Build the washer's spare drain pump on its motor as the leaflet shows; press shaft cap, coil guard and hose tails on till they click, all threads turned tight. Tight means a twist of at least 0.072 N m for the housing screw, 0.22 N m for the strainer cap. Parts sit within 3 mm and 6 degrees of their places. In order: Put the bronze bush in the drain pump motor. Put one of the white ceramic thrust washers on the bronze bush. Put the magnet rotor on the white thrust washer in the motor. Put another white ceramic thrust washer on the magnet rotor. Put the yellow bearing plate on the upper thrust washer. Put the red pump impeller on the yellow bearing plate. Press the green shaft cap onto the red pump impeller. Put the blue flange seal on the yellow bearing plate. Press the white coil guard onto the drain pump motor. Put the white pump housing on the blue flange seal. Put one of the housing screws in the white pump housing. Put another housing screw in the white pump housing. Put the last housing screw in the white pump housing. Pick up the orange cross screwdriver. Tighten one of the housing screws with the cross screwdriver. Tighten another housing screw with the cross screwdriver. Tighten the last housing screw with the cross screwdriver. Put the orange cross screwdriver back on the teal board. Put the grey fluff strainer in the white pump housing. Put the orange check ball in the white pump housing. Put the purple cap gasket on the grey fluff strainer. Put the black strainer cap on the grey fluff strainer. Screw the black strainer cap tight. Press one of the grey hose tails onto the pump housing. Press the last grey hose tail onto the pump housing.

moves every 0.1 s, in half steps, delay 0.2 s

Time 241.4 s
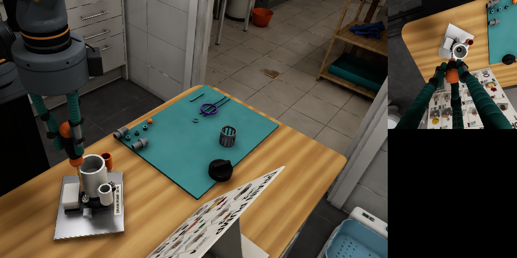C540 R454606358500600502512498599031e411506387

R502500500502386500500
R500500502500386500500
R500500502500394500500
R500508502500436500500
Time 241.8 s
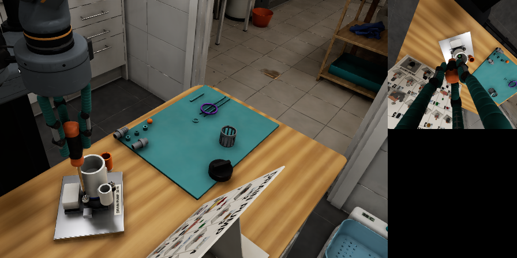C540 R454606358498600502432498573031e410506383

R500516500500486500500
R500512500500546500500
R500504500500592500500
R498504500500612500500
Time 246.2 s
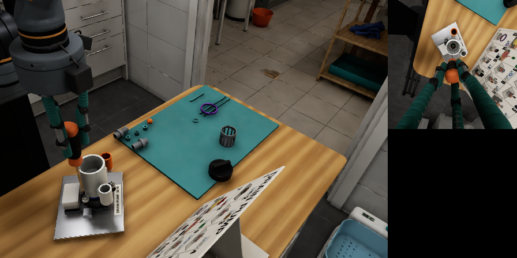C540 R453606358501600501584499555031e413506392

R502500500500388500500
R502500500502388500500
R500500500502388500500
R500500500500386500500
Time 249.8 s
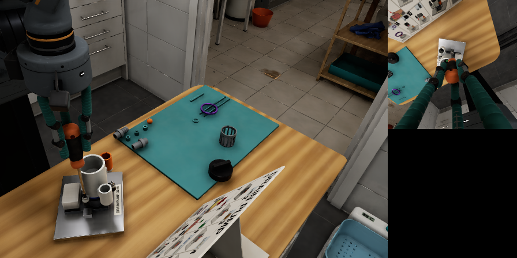C540 R454608358499600498452498412031e424506402

R500488500500492500500
R500488500500452500500
R498494500500408500500
R498500500500390500500
R500500498500386500500
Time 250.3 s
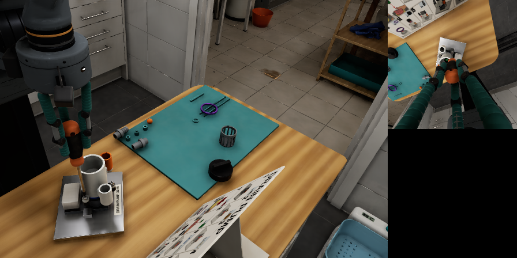C540 R454606358499600498467498406031e423506402

R500498498500386498500
R498500500502386498500
R498500500502388500500
R500500498500388500500
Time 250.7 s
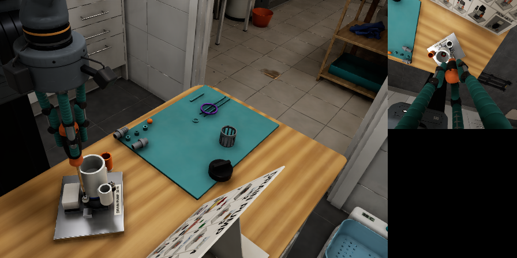C540 R454606358501600498550498413031e419506400

R500500498500388500500e478500474
R500500498500386500500
R498500498502388498500
R500500498502386498500
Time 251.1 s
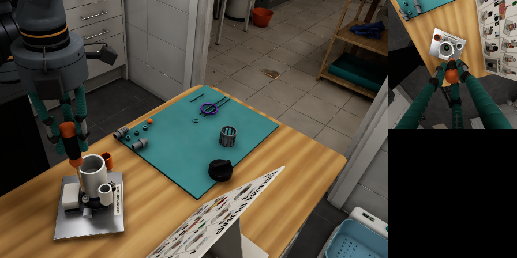C540 R453606358501600499598499482031e415506395

R502498500500386500500
R502498500500388500500
R502500500502388500500
R500500500502386500500
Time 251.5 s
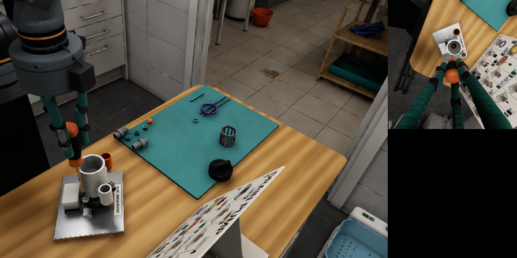C540 R453606358501600501577499564031e412506390

R502500498500386498500
R502500500500386498500
R502500502500388500500
R502500502500388500500
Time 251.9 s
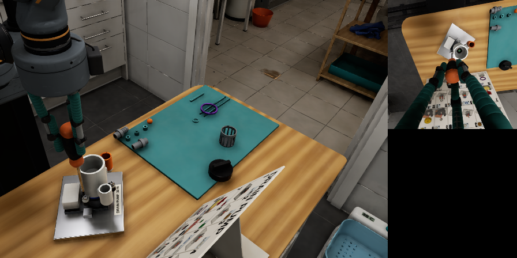C540 R454606357500600502501498600031e410506385

R500500500500388500500
R500500500500396500500
R500508502500434500500
R500514502500486500500
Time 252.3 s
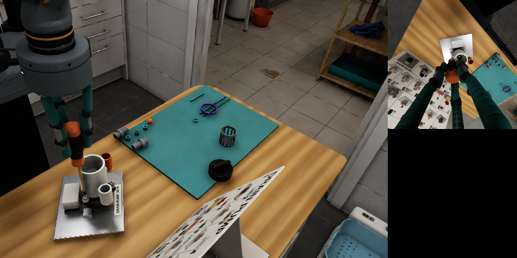C540 R454606358498600501425498566031e409506382

R500512500500546500500
R498504498502592500500
R498504498502610500500
R500504500502614500500
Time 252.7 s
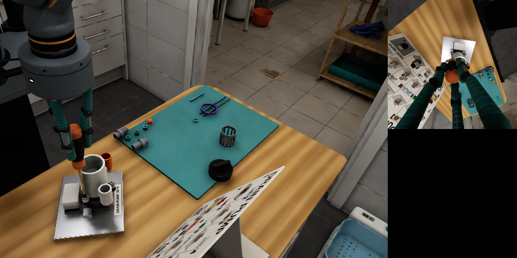C540 R454608358498600500416498555031e410506382

R498504500500614502500
R498504500500616502500
R498504500502616500500
R498504500502616500500
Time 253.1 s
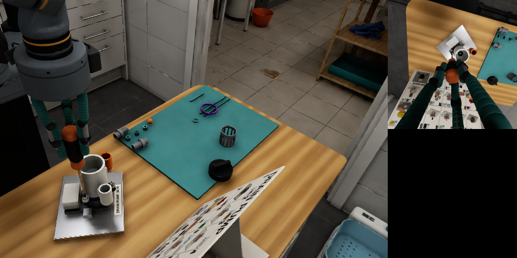C540 R454608357500600502485498599031e411506384

R498504502500616502500
R498504502500614502500
R498504502502614502500
R498504502502616500500
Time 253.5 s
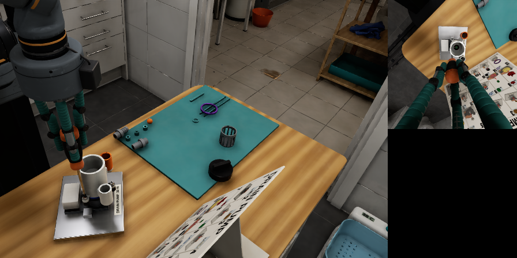C540 R454608357502600501567498574031e412506388

R498504502502616502500
R500504504502614502500
R500504504500614502500
R500504504500614502500
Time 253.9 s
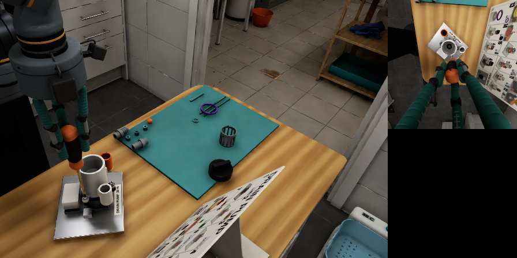C540 R453608358503600500600497497031e414506393

R500504502502616500500
R500504502502616500500
R502504502502614500500
R502504502502614502500
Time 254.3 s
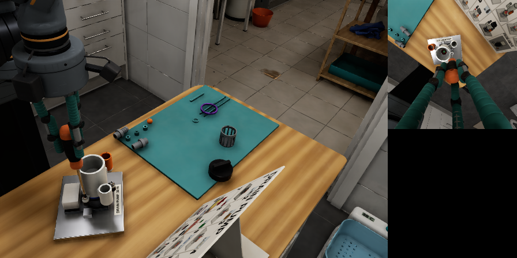C540 R453608358502600498562498422031e418506398

R502504502502616502500
R502504502500608500500
R500504502500566500500
R500504500502524500500
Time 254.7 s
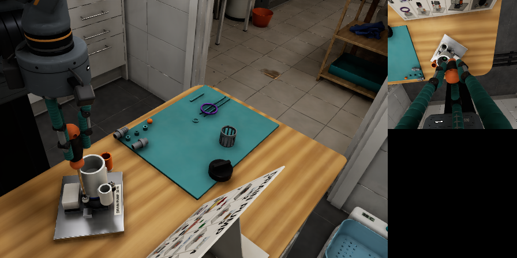C540 R454608358500600498481498402031e422506400

R500504500502506500500
hold
R500502502
R500494502
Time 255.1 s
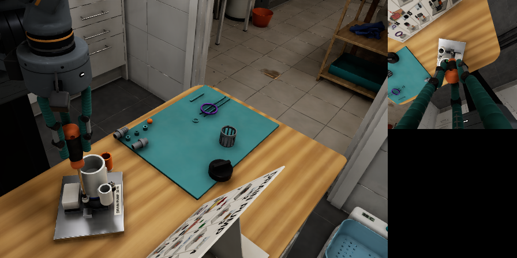C540 R454608358499600498453498412031e423506401

R500486500500492500500
R500488500500452500500
R498496500500410500500
R498500500500390500500
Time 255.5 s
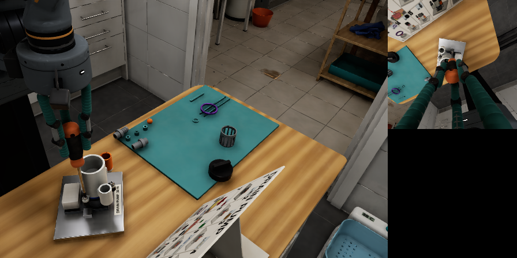C540 R454607358499600498455498411031e423506402

R498500498502386500500
R498498498502386500500
R498500500500388498500
R500500500500388498500
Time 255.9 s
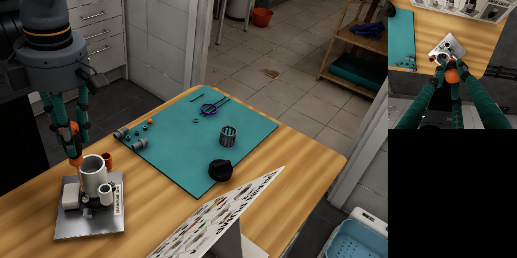C540 R453606358500600498530498405031e419506400

R500500498500388500500
R500500498500386500500
R500500498502388500500
R500498498502386500500
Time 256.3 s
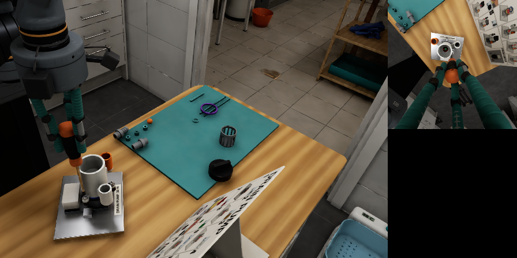C540 R453606358501600499592498461031e416506396

R500500498500386498500
R502500500500388498500
R502500500500388500500
R502500498500386500500
